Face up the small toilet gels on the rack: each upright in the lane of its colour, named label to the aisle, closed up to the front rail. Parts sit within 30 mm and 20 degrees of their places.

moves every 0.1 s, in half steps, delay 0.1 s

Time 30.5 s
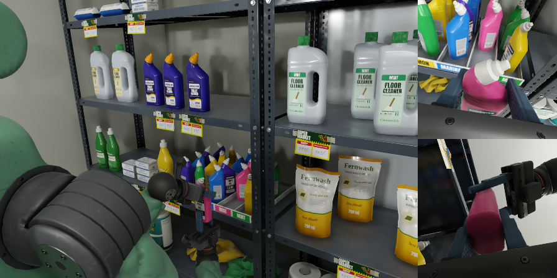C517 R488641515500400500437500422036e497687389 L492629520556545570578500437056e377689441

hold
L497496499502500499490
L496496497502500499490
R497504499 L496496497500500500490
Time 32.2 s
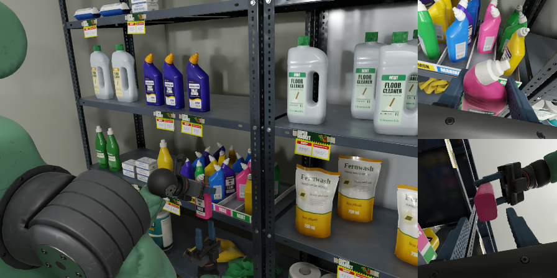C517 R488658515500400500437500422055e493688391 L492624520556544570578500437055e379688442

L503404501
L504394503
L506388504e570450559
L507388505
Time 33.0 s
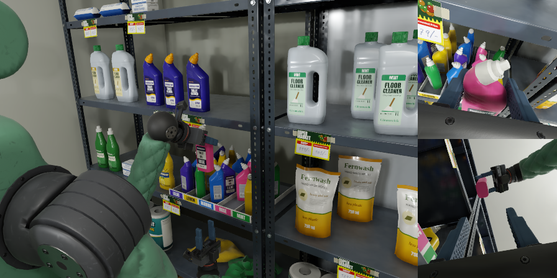C517 R488658515500400500437500422055e493688391 L496581522556544570578500437055e405668465

L517390516500500500500e539408590
L521392523e534402588
L523398531498500501500e535406570
L529410535e520408571
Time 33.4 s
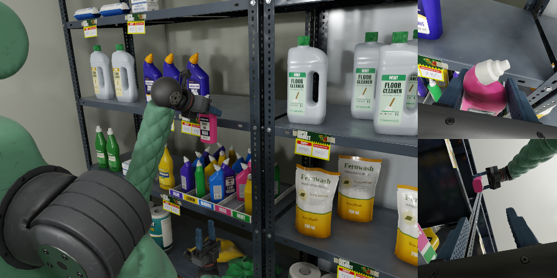C517 R488658515500400500437500422055e493688391 L501559527556545570578500437055e414648484

L534420541e511414566
L538430553
L549448561
L555464564e503442537
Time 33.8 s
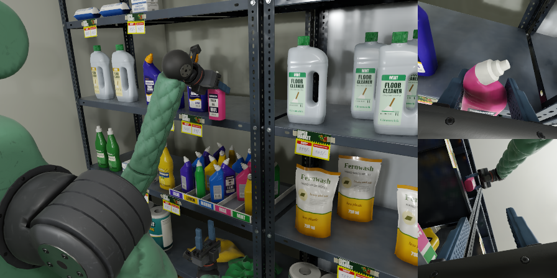C517 R488658515500400500437500422055e493688391 L509543537556546569578500437055e420630496

L559478573e484442548
L559490580502500499500e489452537
L559500582504500498500
L559508577
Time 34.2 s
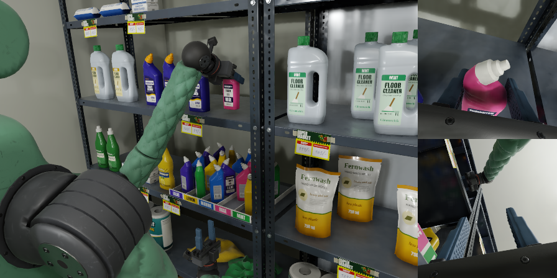C517 R488658515500400500437500422055e493688391 L523540554556546570578500438055e420617504

L556510570
L549514561501502497500
L535514547
L523514533
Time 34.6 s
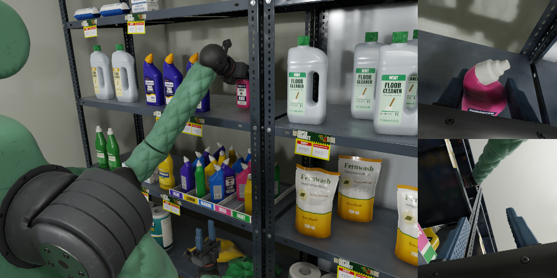C517 R488658515500400500437500422055e493688391 L534542568556544570578500437055e423611505

L511514517502500499500
L500512504
L497506499
L496502497
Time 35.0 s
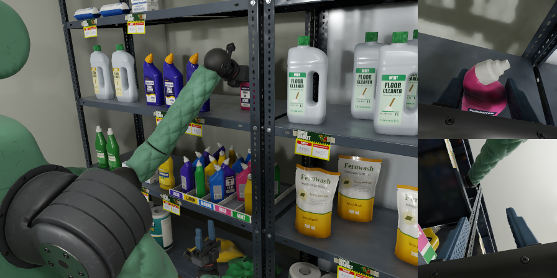C517 R488657515500400500437500422055e493688391 L537545572557543570578500437055e423611505

hold
hold
L497500499498500501515
L497498499
L497496499
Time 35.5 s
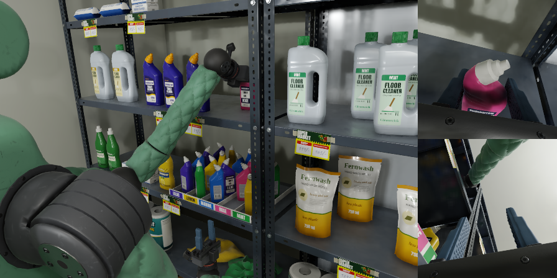C517 R488658515500400500437500422055e493688391 L537545572557544570578499437055e423611504

hold
hold
hold
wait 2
L485498483501500502500
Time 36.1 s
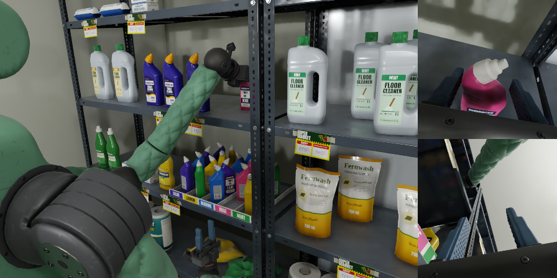C517 R488658515500400500437500422055e493688391 L537545572557544570578500437070e423611505

L471502465499500503500
L458506447496500502500
L447510435495500503503
L437518424494500505500
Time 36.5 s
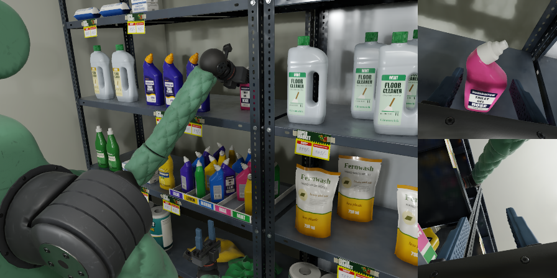C517 R488658515500400500437500422055e493688391 L532546565556545569578500437070e422615504

L431526416494498505500e475550490
L428534415494498505500
L431542421494500505500
L433552424492500506500
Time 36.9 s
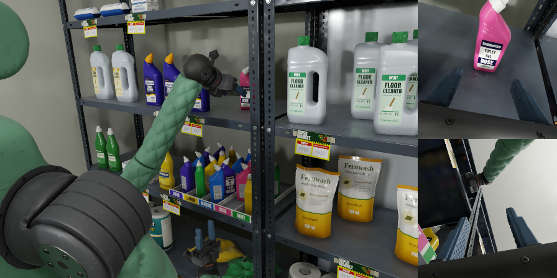C517 R488658515500400500437500422055e493688391 L519552549554550568578500438073e417626501

L438562431492500506500
L449570443494500505500
L458580456494498505500
L470592472494498505500
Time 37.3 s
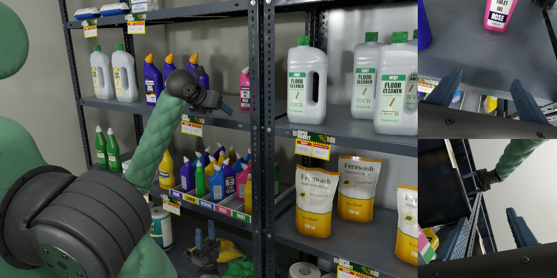C517 R488657515500400500437500422055e493688391 L506565534552555565578500437073e410639496

L483598488494498505500
L495602503493498504500e454556472
L505604513493498504500
L512606523494498505500
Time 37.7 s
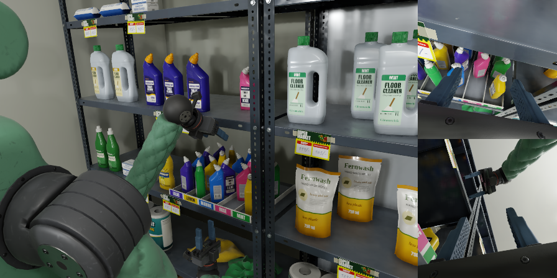C517 R488658515500400500437500422055e493688391 L503586531549559564579500439073e401653489

L517602529494498505500
L523602537494498505500
L528596542493498504500
L530592545493498504500
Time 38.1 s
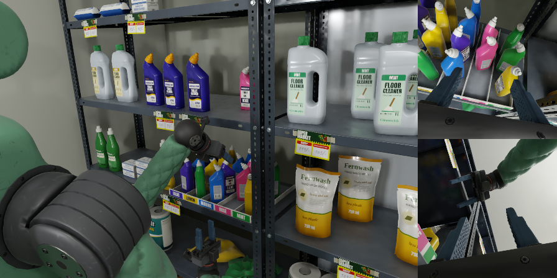C517 R488658515500400500437500422055e493688391 L507609538546564561580501440073e395661484

L532588549495498503500
L531580547496498504500e501498502
L529570544496498504500
L523550533496500502500
